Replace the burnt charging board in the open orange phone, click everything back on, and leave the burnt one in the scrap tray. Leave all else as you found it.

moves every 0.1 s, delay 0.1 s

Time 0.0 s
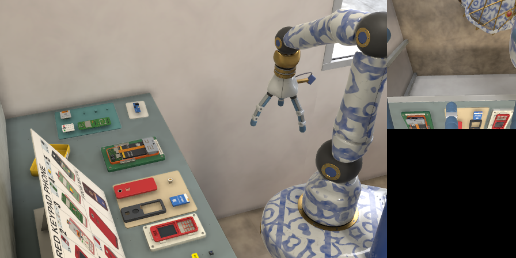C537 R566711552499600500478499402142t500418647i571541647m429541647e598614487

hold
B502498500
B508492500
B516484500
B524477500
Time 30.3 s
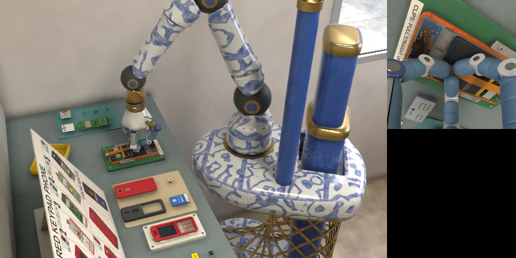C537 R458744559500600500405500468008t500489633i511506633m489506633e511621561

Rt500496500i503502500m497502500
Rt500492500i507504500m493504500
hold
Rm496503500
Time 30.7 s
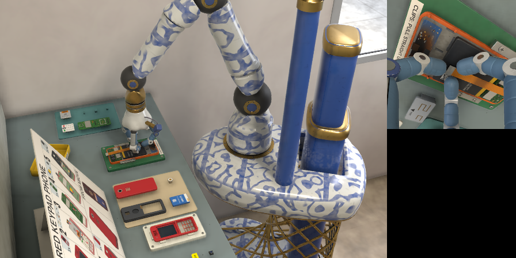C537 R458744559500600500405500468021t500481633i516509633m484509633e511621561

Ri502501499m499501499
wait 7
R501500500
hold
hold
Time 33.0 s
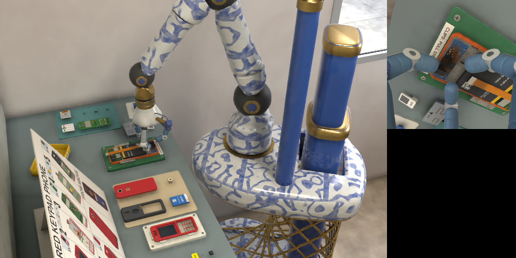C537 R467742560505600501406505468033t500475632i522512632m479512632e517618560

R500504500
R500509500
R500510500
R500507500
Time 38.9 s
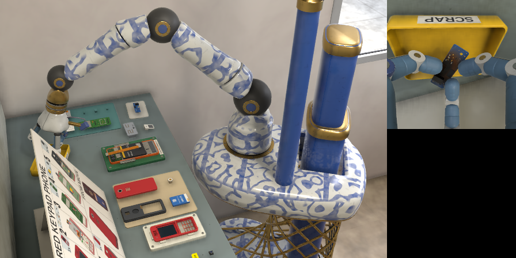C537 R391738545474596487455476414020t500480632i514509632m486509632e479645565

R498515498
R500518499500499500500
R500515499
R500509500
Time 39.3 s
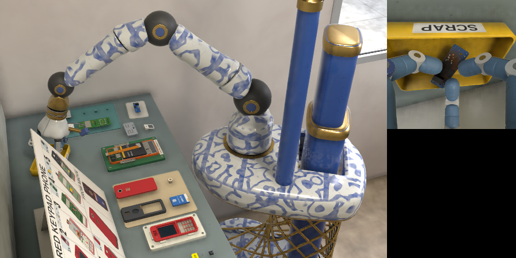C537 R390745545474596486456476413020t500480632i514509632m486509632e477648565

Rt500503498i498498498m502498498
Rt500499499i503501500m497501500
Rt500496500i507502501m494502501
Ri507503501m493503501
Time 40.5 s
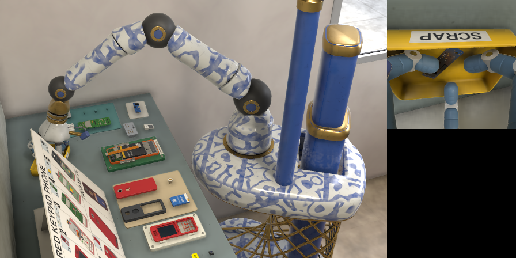C537 R390746545474596486456476413032t500476632i521512632m479512633e477648565

R502479503t500505500i496498500m504498500
R505482507m504498500
R512488516499507497500t500504500i496498500m504498500
R520492526498514495500t500499500i499500500m501500500
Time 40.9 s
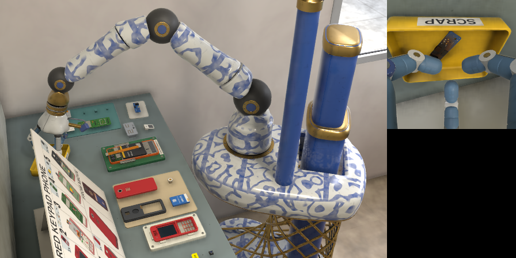C537 R392738547474596486455476414024t500480632i518510632m482510633e481643567

R526496534497518494500t500504498i493496496m507496496
R531498541497519493500t500500501i498499500m502499500
R532500542498518493500t500503498i494496497m506496497
R532500542498518494500t500509495i488493492m512493492
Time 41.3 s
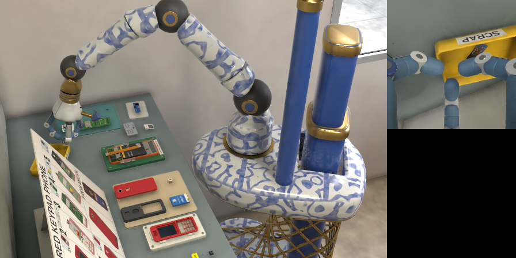C537 R403736562479597489432477430017t500482632i514508631m486508631e489636572

R532500542499518494500t500500501i502501501m498501501
R532500542499518494500
R532500542499518494500
R532500542499519494500t500498501
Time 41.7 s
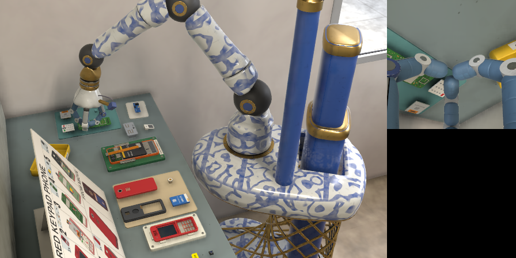C537 R417737580484598491415482451014t500483632i513507631m487507631e496631576

R532499543500519494500i501501501m499501501
R533500543500518494500
R532500542501518494500
R532500542501519495500
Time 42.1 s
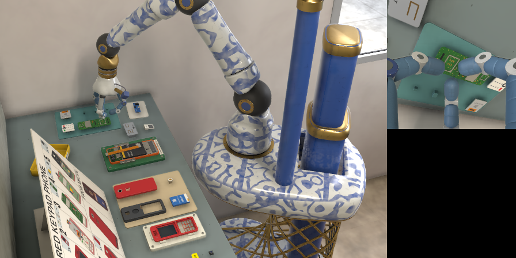C537 R432737598490599494403489477019t500483632i515509632m485509632e501629580

R532500542501519495500
R531501541501519495500
R527505535501518495500
R522509528502518495500
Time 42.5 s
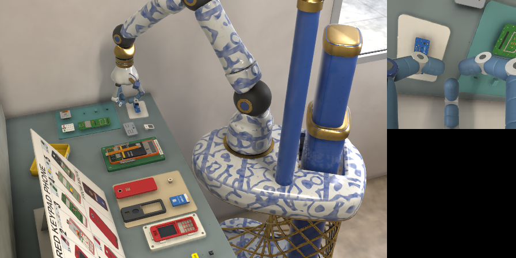C537 R445737616495600497400495505019t500483632i515509632m485509632e504628583

R514511518502516496500
R507511510502512497500
R503507504501506499500
hold
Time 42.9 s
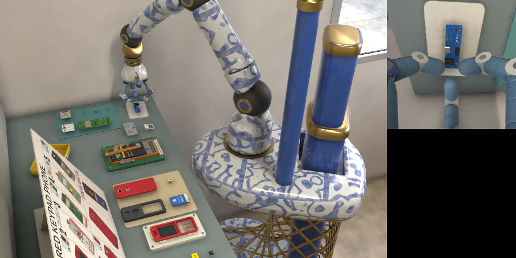C537 R451742623500600500403500526019t500483632i515509632m485509632e502630584

hold
hold
R500505499500501499500
R501510498500502499500
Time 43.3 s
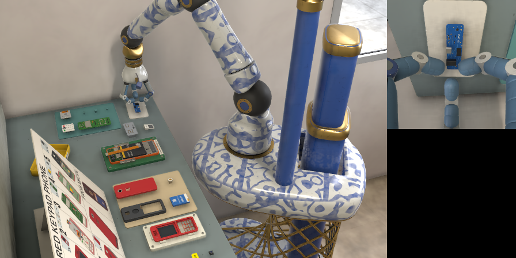C537 R451742623500600500404500526019t500483632i515509632m485509632e501630584

R500511498
R500508499
R500505499
hold
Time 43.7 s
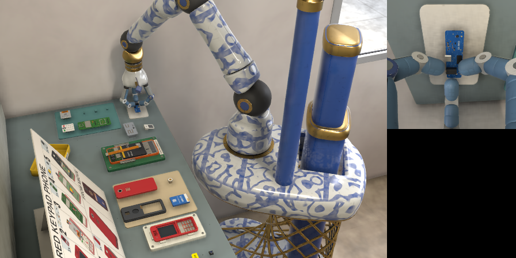C537 R451746623501600500404501528019t500483632i515509632m485509632e500632585

hold
Rt500503500i498499500m502499500
Rt500505500i496497500m504497500
hold
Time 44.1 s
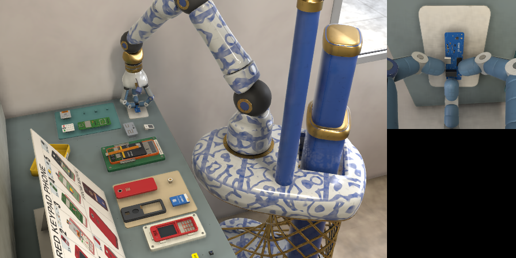C537 R451746622500600500404500528018t500483632i515509632m485509632e500632585

Rt500504500i496497500m504497500
Rt500504500i496498500m504498500
Rt500504500i496498500m502499500
Rt500500499i499499499m502499498
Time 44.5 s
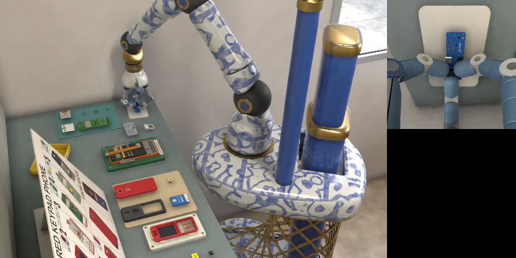C537 R451746622500600500404500528007t500488633i510506633m489506633e500632585

Rt500502498i496498497m505497496
Rt500502497i496498496
Rt500504498i495498497
Rm505497497
hold
Ri495497497m506497497
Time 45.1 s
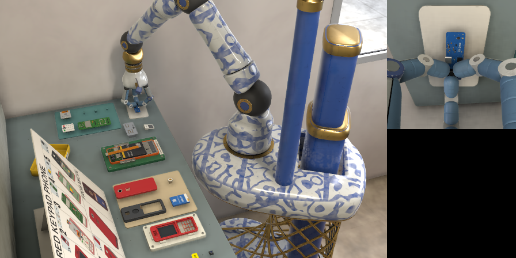C537 R451746622500600500404500528007t500489632i510506632m489506632e500632585

R500499501t500504497i494497496m507496496
R500494501
R501488499
R503482491
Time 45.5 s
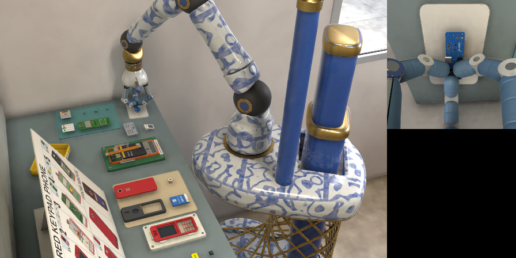C537 R451744622500600500404500528007t500489632i510505632m490506633e501631584

R505479481500498500500
R509484466
R514492454500498499500
R515497447500498499500
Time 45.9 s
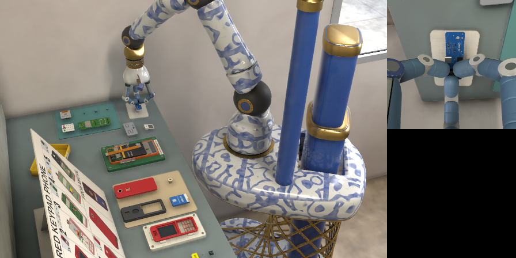C537 R454738612500600500403500526007t500489632i510505632m490506633e506626579

R515499445500498500500t500505497i492496495m508495495
R516499445500497499500t500506496i491496494m508495494
R516499445i490495493m509494494
R516500446499498499500t500507496
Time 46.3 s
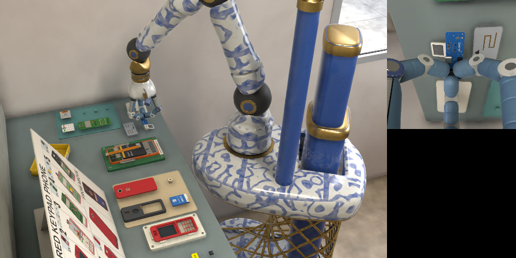C537 R462737585501600501403500522006t500489632i510505632m490506633e516619566

R515502449499498500500
R513506457499498500500
R509510468499498499500
R505511480499498499500
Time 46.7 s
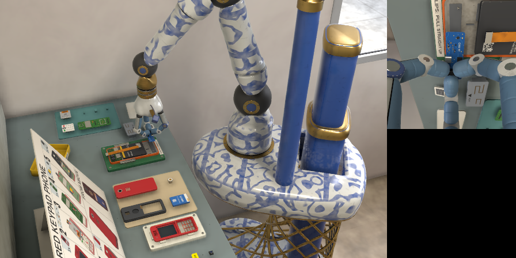C537 R467740567501600501402501519006t500489633i510505633m490506633e520617561

R503510489t500506496i492496494m508495494
R501506496t500505497i493497495m507496496
hold
hold
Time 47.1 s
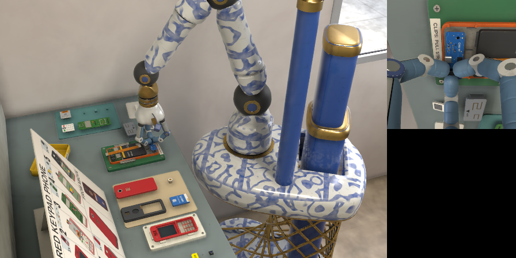C537 R468743564501600501402501518006t500489633i510505633m490506633e518618560

R500500500500499500500m507496495
hold
R500502500502500499500
R500504500503501498500
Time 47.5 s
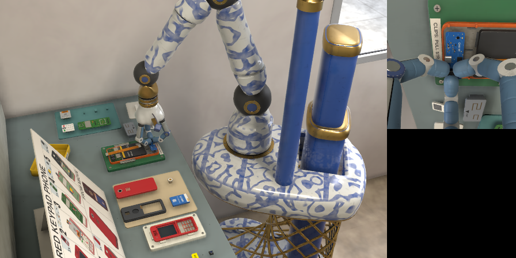C537 R468743564502600502402502518006t500489633i510505633m490506633e518618560

R499504500
R500504500501500499500
hold
Rt500503497i495498496m505497496
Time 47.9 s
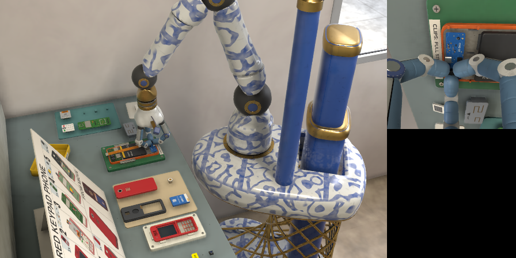C537 R468745564504600504402503518006t500489633i510505632m490506633e516619560

Rt500501499i498499499m502499499
Rt500499500i501500500m499500500
Rt500498500i501501500m499501500
Rt500497500i502501500m498501500
Rt500497500i503502500m497502500
Rt500496500i504502500m496503500
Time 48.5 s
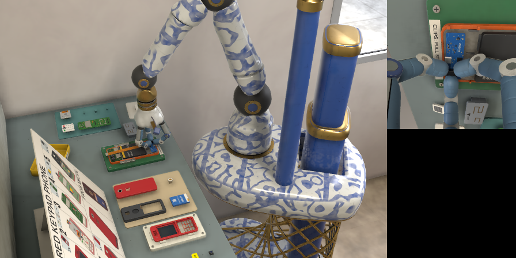C537 R468745564504600504402503518010t500486633i511506632m488506633e516619560

Rm497502500
hold
hold
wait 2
R500496500
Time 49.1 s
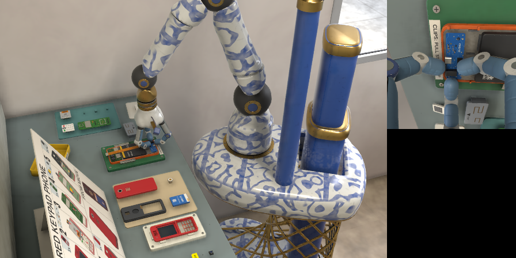C537 R468745564504600504402503518017t500483633i514508632m485509633e516619560

R501493500t500497500i503502500m498501500
R505494498499500501500t500492500i507504500m493504500
R509498497498501502500t500491500i508505500
R512500496498501503500
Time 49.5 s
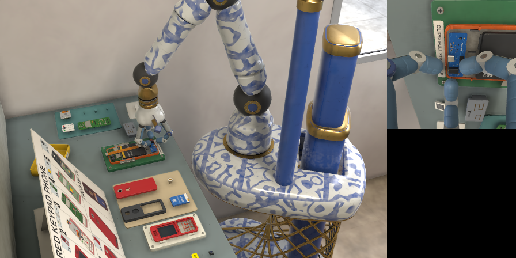C537 R470743564502600503402502519029t500477633i519511632m480511633e519617560

R512501496498501502500
R507504498498500501500
R502508499
R500510500
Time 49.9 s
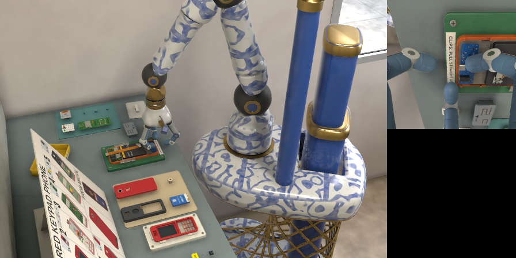C537 R473745562500600500402500519035t500474633i522513632m478512633e521617560

R501509500
R501507500
R501506501i501500503
R501502501i502500505
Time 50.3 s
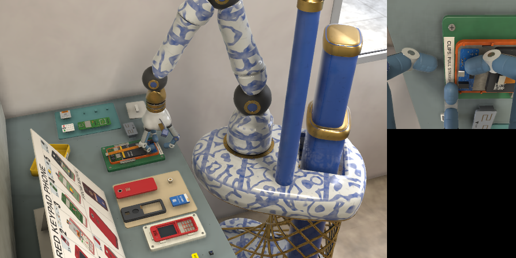C537 R472746562499600500402499519034t500474633i521512629m478512633e519617560

R501498501
R501492501i502501506
R501487501
R500490500i500500501
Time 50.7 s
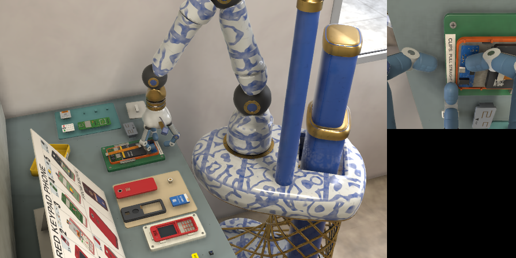C537 R473743562500600500402500519036t500474633i523513635m478512633e522617560

Ri499500498
hold
hold
R499492504500496501500i500500499
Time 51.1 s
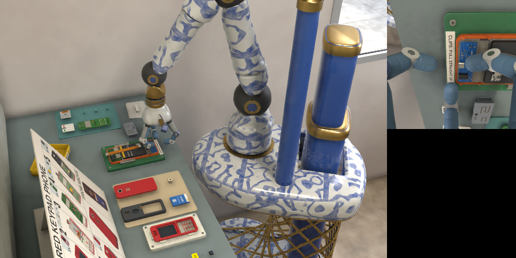C537 R473742562500600500402500519035t500474633i522513633m478512633e523616560

R497486510499492503500
R495487522499488504500
R491492534499485505500
R488497544499483505500
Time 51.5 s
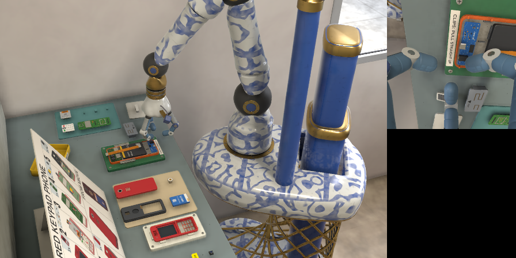C537 R470737571495600498400495503035t500474633i522513633m478512633e527615561

R487501549500483506500
R488508544501483506500
R491513534501484506500
R495515521501487505500
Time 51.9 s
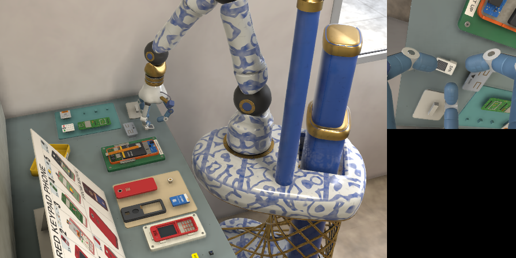C537 R465740589487599495403486478035t500474633i522513633m478512633e521618569

R498513511501490504500
R499508504501494503500
hold
hold
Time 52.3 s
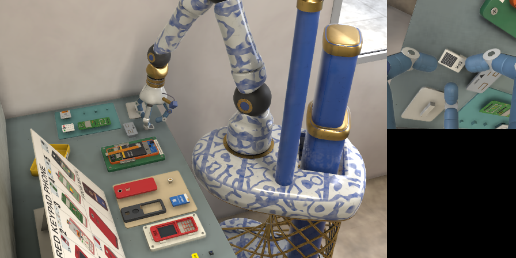C537 R464744592483598494407483469035t500474633i522513633m478512633e519619572

hold
R500502500
R500505499
R500509499
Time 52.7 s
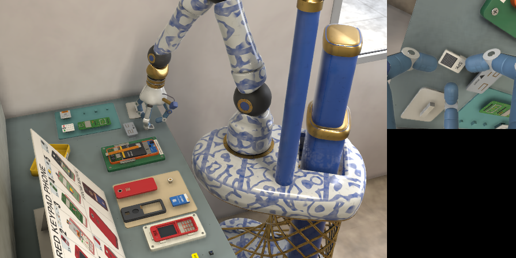C537 R464745592483598495407483469035t500474633i522513633m478512633e518619573

R500511499
R500509500
R501505500
R501502500
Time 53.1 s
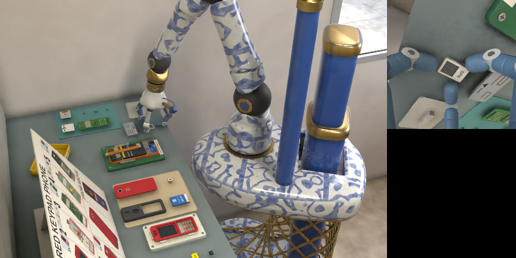C537 R464749592483598495407483469035t500474633i522513633m478512633e516620574

hold
Rt500503500i498498500m503499500
Rt500505500i496497500m505498500
Rm505497500
Rt500504500i496498500m505497499
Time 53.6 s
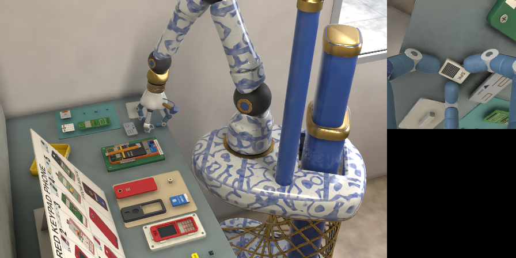C537 R464749592483598495407483469027t500478632i520511633m482511633e516620574

Rt500503500i496498500m504497499
Rt500503500i499500500m501500500
Rt500503501
Rt500499499i497499498m503499498
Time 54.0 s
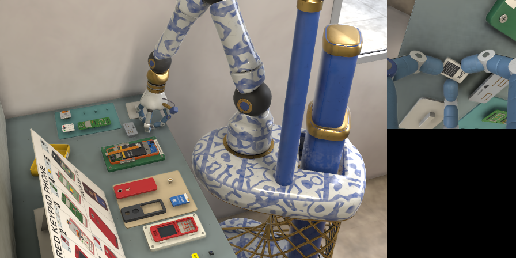C537 R464749592483598495407483469023t500481632i519510633m483509633e516620574

Rt500501498i494497496m506497496
Rt500503496i490495494m509495494
Rt500505497i489495494m510495494
hold
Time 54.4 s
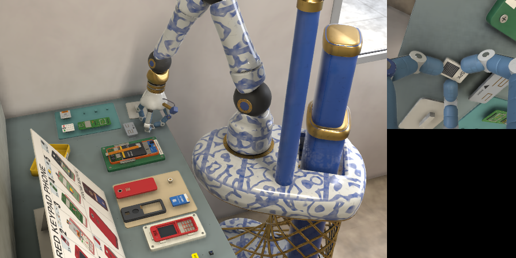C537 R464749592483598495407483469023t500481632i519510633m483509633e516620574

hold
R500496500
R500490500m510498495
R499483498501499498500t500503498
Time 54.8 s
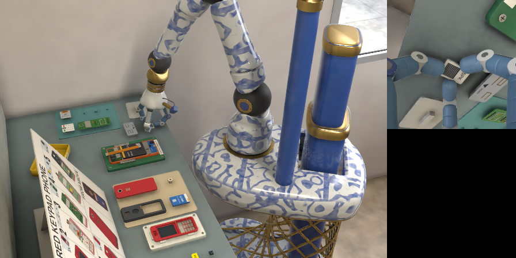C537 R464748592483598495407483469021t500482631i518509633m483507632e516620574

R500477494501499496500
R501477481501499495500
R504481467502500495500
R505490456502500495500
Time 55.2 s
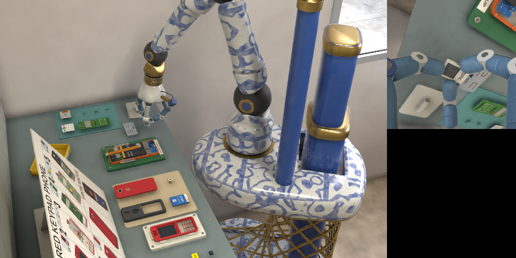C537 R465738584490599497406489468021t500483631i518509633m483507632e523617566

R505497453501499495500
R505501453501499495500i489496493m510499495
R505503455501499495500
R504506463501500495500
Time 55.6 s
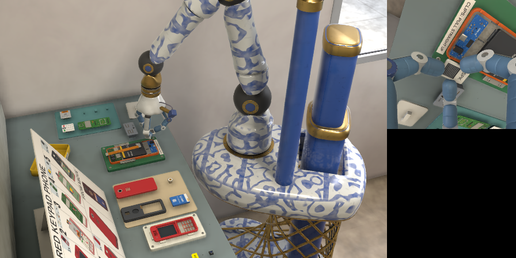C537 R468738564497600500406497466021t500483631i518509633m483507632e525616560

R503510473501500495500t500503499
R501511483500500496500
R501509491500499497500m511499495
R501505497
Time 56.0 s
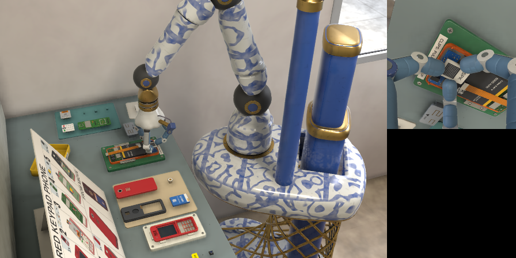C537 R469742556503600501406503466021t500483631i518509633m483507632e519618558

hold
hold
hold
R500502501500502500500m511500495
R501504501
